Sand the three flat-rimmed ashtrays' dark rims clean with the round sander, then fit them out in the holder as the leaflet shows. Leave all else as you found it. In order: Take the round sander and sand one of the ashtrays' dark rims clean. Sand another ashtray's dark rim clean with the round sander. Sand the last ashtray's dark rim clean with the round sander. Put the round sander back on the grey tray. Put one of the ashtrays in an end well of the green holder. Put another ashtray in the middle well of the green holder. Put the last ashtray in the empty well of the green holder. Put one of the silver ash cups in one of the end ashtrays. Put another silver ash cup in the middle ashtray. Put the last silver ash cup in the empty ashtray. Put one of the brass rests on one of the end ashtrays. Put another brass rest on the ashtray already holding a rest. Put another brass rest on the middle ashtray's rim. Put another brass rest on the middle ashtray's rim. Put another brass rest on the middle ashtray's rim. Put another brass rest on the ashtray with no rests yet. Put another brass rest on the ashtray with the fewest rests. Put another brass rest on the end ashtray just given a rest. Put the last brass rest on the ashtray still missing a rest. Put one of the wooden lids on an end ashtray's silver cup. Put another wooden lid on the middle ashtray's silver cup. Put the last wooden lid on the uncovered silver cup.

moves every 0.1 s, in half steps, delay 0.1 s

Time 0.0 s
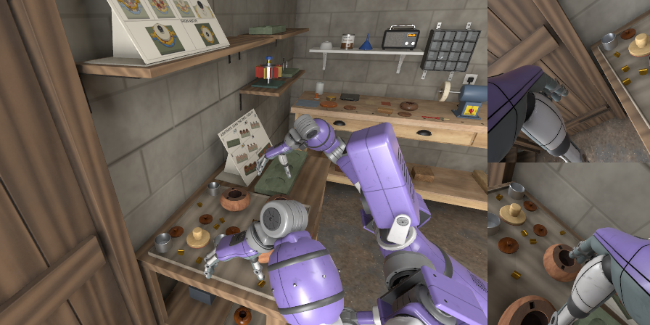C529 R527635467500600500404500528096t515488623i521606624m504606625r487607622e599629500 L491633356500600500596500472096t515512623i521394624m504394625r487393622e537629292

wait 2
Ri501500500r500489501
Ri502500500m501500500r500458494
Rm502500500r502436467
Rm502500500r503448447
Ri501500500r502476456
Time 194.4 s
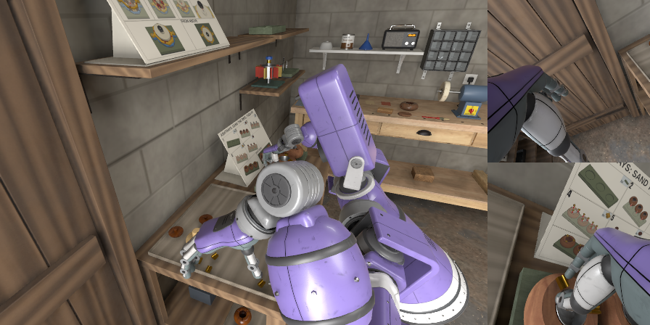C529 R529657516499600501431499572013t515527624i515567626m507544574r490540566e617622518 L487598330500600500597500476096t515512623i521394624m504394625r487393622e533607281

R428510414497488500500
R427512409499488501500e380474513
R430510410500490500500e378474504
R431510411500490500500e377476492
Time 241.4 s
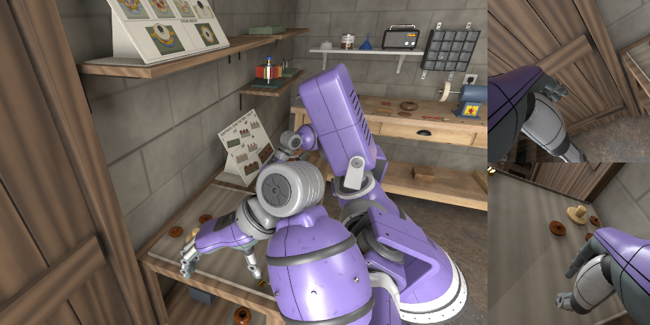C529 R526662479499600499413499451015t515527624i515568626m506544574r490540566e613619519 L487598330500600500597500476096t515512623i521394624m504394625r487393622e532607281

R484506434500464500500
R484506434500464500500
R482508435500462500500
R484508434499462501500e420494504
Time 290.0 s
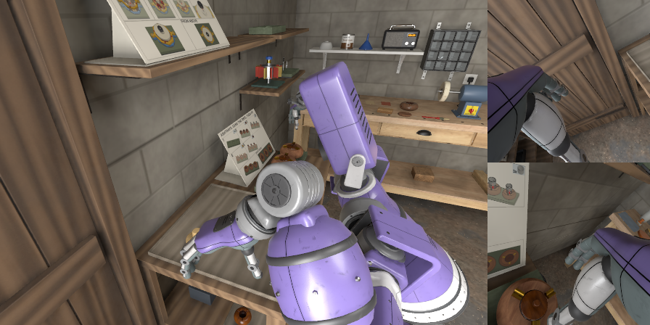C529 R570633590500600500489500599075t515501625i523591626m506591626r490540566e620617517 L487598330500600500597500476096t515512623i521394624m504394625r487393622e533607281

hold
hold
hold
hold
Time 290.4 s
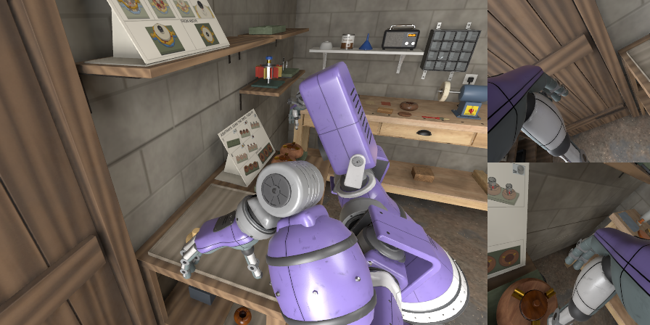C529 R570633590500600500489500599075t515501625i523591626m506591626r490540566e620617517 L487598330500600500597500476096t515512623i521394624m504394625r487393622e533607281

done
